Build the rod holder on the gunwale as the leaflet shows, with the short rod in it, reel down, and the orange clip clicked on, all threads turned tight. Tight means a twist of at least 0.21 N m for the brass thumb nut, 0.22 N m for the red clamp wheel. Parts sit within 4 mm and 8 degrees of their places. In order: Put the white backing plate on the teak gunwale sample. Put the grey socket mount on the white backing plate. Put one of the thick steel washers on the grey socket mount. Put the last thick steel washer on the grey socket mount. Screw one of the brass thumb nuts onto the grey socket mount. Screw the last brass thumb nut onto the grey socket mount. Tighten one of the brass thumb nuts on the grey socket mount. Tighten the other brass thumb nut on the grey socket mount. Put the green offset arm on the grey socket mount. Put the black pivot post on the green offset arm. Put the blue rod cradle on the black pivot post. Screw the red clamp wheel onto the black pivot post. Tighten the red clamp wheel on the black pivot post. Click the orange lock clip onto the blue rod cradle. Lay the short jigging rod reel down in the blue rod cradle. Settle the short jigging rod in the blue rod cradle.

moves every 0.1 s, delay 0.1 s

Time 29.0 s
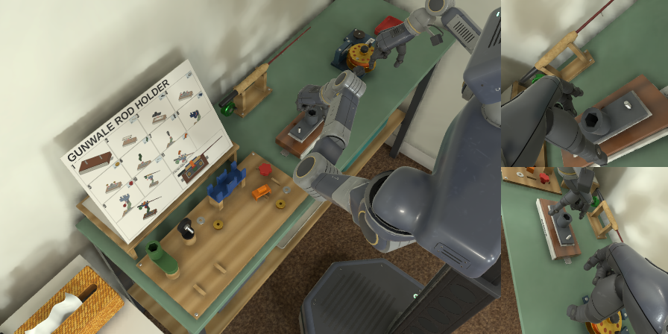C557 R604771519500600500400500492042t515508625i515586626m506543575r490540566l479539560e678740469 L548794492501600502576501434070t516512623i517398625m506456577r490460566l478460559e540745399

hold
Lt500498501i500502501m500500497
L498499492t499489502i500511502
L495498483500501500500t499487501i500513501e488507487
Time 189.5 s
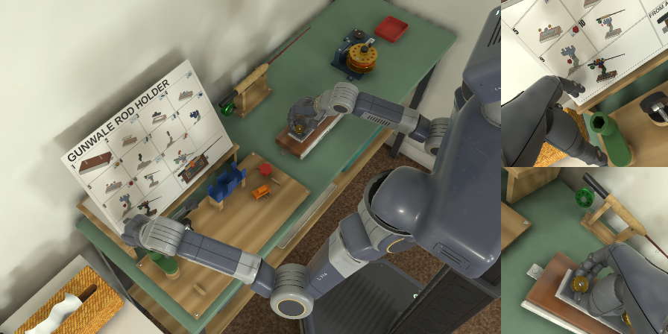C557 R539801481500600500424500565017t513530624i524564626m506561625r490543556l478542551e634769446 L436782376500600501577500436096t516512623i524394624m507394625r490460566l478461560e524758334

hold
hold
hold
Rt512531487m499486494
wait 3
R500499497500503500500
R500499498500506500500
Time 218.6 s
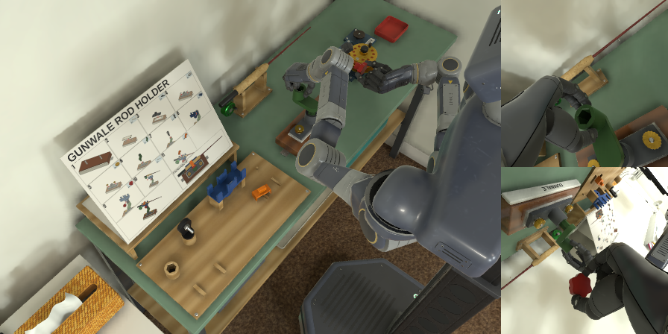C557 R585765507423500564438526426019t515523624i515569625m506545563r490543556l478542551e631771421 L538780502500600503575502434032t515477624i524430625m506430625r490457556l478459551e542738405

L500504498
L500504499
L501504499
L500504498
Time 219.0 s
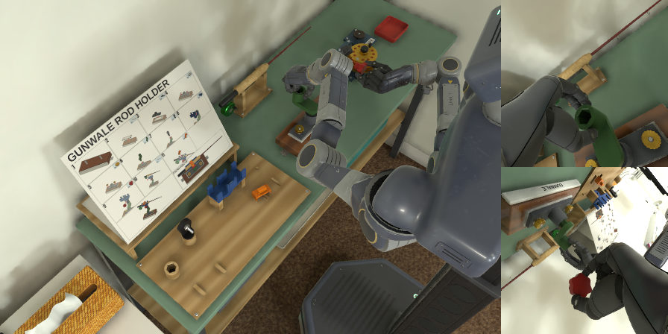C557 R585765507423500564438526426019t515523624i515569625m506545563r490543556l478542551e631771421 L538783502500600503575502434032t515477624i524430625m506430625r490457556l478459551e542738405

L500505498
L500504499
L500502499
hold
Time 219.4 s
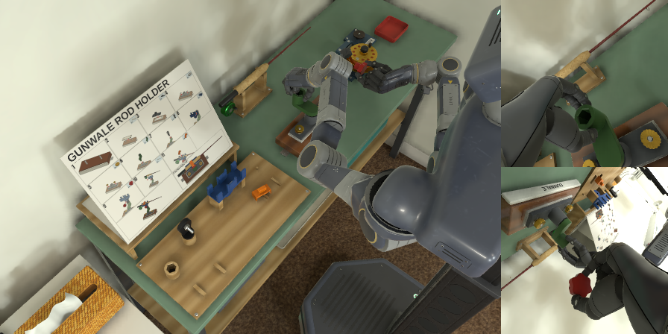C557 R585765507423500564438526426019t515523624i515569625m506545563r490543556l478542551e631771421 L538785502500600503575502434032t514477624i524430625m506430625r490457556l478459551e542739404

hold
L500499498t501477494i498513497m500510497
Lt500491498i499505499m500504499
Lt500501500i500499500m500499500
Lt500502500i500498500m500498500
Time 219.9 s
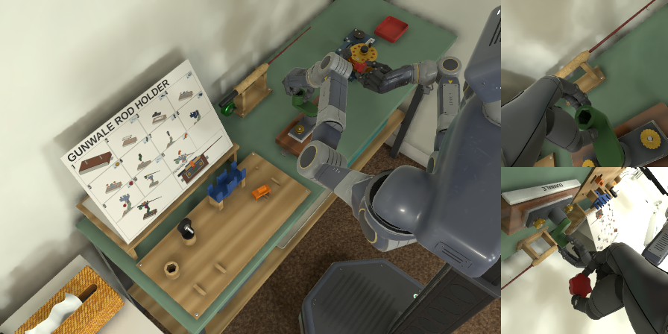C557 R585765507423500564438526426019t515523624i515569625m506545563r490543556l478542551e631771421 L538785501500600503575502434033t514478624i523429625m506430625r490457556l478459551e542739404

Lt500502500i500497500m500497500
Lt500503500i500496500m500496500
Lt500510500i500490500m500490500r500502503l501502502
Lt501509500i500492500r500502506l500502505
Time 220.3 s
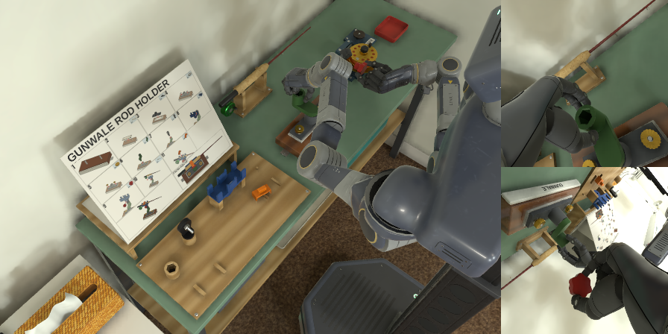C557 R585765507423500564438526426019t515523624i515569625m506545563r490543556l478542551e631771421 L538785501500600503575502434039t514481624i523426626m506427625r490457556l478459551e542739404

Lt501506500r500501505l500501504
Lr500500503l500499504
L500498499r500500502l501500504
L500491499r500500502l501501504
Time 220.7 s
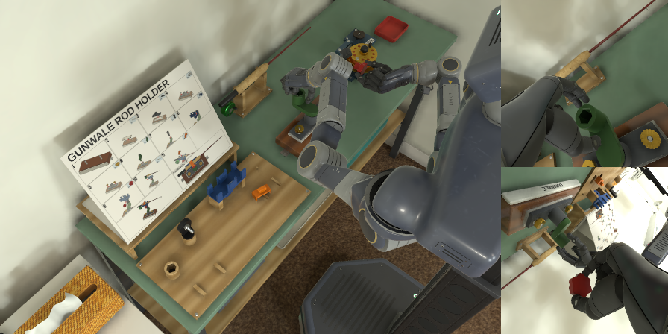C557 R585765507423500564438526426019t515523624i515569625m506545563r490543556l478542551e631771421 L538785501500600503575502434056t515489624i523418626m506418625r490459561l478460556e542739404

L500482497r500500502
L493477489r500500502
L485478478r500500502
L476485467r500500502
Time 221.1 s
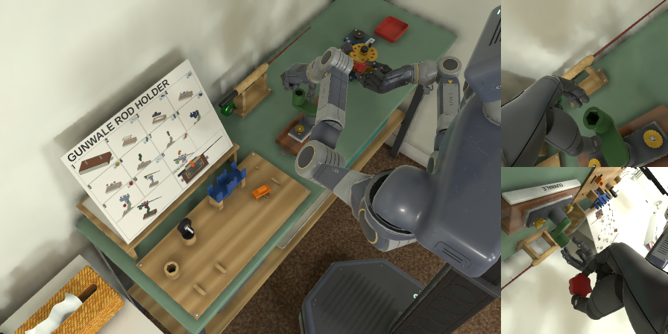C557 R585765507423500564438526426019t515523624i515569625m506545563r490543556l478542551e631771421 L537779500500600503575502434056t515489624i523418626m506418625r490459564l479461559e540739403

L471491460e477518470
L469495458499499500500e479518467
L469497457e484518467
L469498457
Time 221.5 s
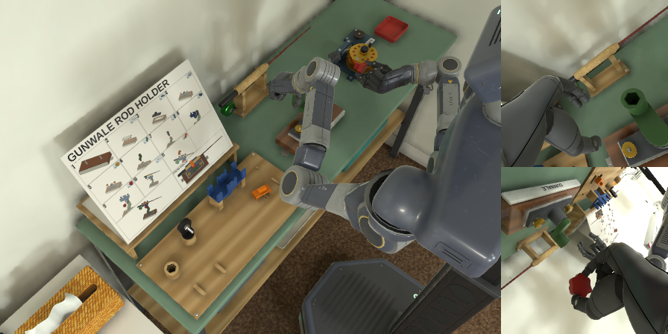C557 R585765507423500564438526426019t515523624i515569625m506545563r490543556l478542551e631771421 L523774482500600503576502435056t515489624i523418626m506418625r490459566l479461559e529749386

L469499458
L469499458
L469499457499499500500
L469499457
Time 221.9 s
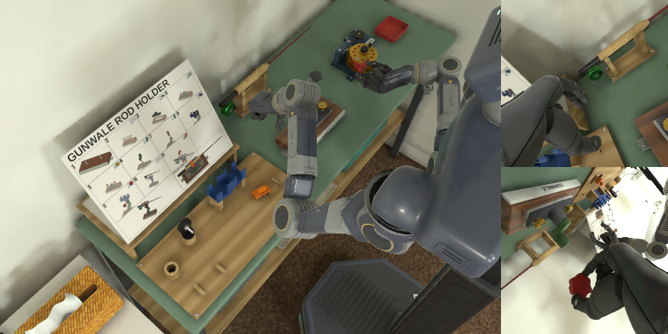C557 R585765507423500564438526426019t515523624i515569625m506545563r490543556l478542551e631771422 L509773463500600503576502435056t515489624i523418626m506418625r490459566l479461559e527757371

L469499457e499510469
L469499458
L469499458499500500500
L469499458499499500500
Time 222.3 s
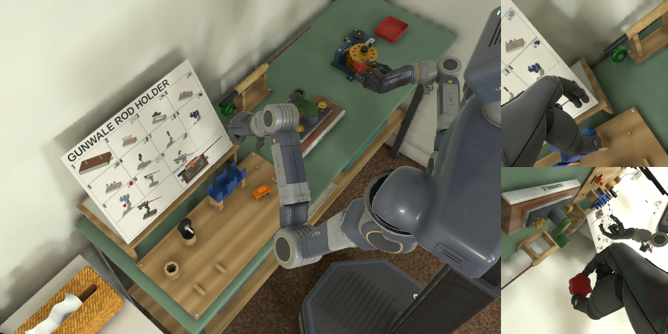C557 R585765507423500564438526426019t515523624i515569625m506545563r490543556l478542551e631771422 L497773446500600502576502435056t515489624i523418626m506418625r490459566l479461559e528760360

L469499458
L469499458
L469499458
L469499458499499500500
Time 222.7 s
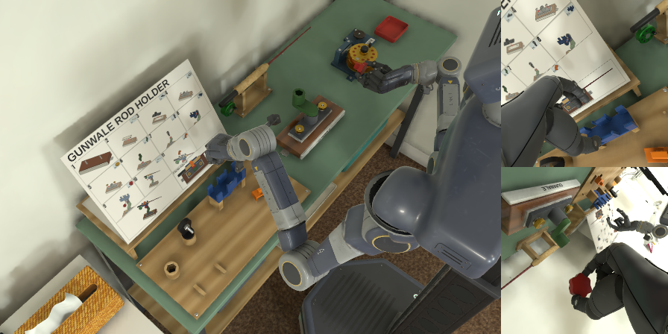C557 R585765507423500564438526426019t515523624i515569625m506545563r490543556l478542551e631771422 L483773428500600502577501436056t515489624i523418626m506418625r490459566l479461559e531763351

L470499458e499499484
L470500458
L469501458
L471503460
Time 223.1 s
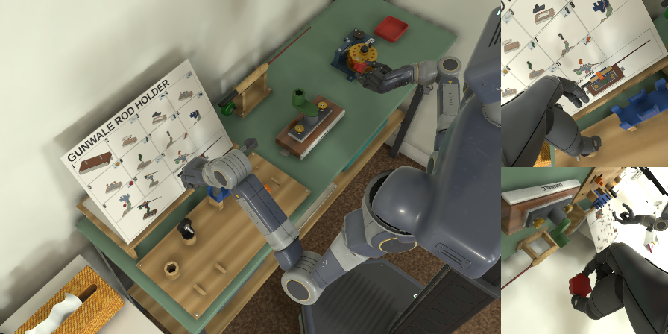C557 R585764507423500564438526426019t515523624i515569625m506545563r490543556l478542551e631771422 L467773407500600501577500437056t515489624i523418626m506418625r490459566l479461559e532763342

L473506463
L481510473499499501500
L490511485
L496507494
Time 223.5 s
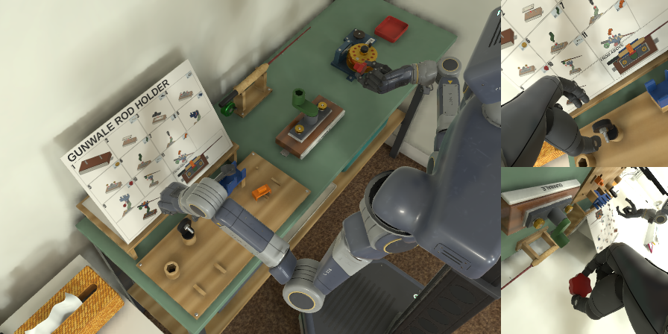C557 R585764507423500564438526426019t515523624i515569625m506545563r490543556l478542551e631771422 L457776394500600501578500437056t515489624i523418626m506418625r490459566l479461559e532763340

L500502498500500500500
hold
hold
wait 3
L502499501
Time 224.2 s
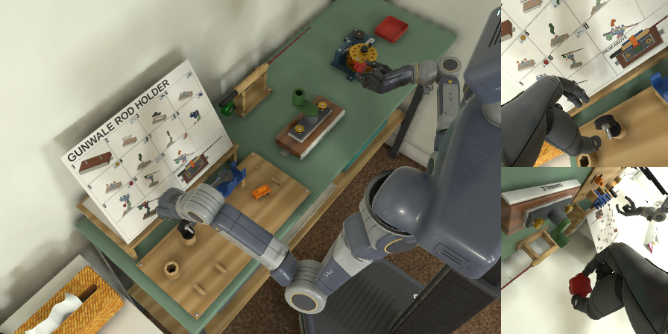C557 R585764507423500564438526426019t515523624i515569625m506545563r490543556l478542551e631771422 L456778392500600500578500437056t515489624i523418626m506418625r490459566l479461559e533764339

hold
hold
hold
Rt504529491 L500508500500501500500t500492500i500507500m501508500
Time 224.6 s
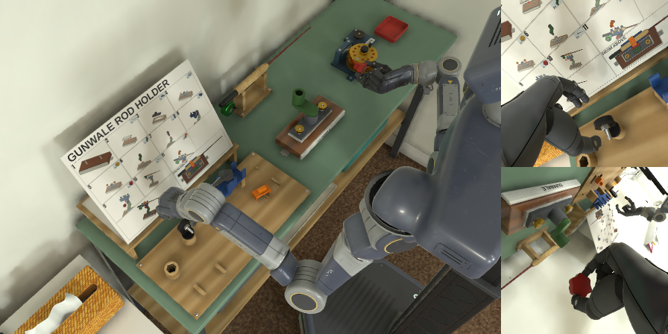C557 R585764507423500564438526426019t515523624i515569625m506545563r490543556l478542551e631771422 L456778392500600500578500437056t515489624i523418626m506418625r490459566l479461559e533764339

L498517500t500497500i500501500m500501500
L498522500500501500500t500488499i500506500m500505499r500500499l500500499
L500522500500501500500t500496500i500505500m500505500r500500501l500500501
L501518500t500496500m500505500l500500501
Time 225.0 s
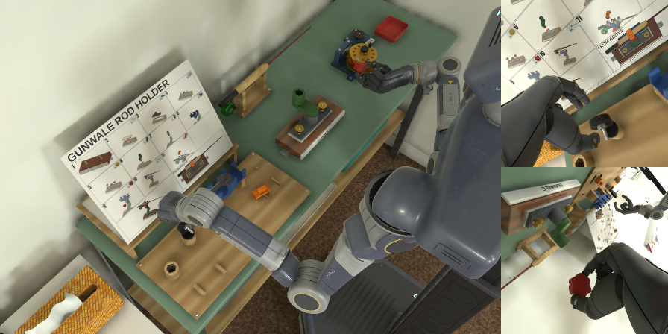C557 R585764507423500564438526426019t516523624i515569625m506545563r490543556l478542551e631771422 L455785393500600500577500436044t515481624i523423626m506422625r490459565l479461559e536765340

L501512499t500498500i500505499m500504500r500500501
L501506499t500492499i500504499m500503499r500500499l500500499
Lt501482496i499509498m500508498r500500497l501500497
Lt500498500i500501500m500501500r500501500l500500499
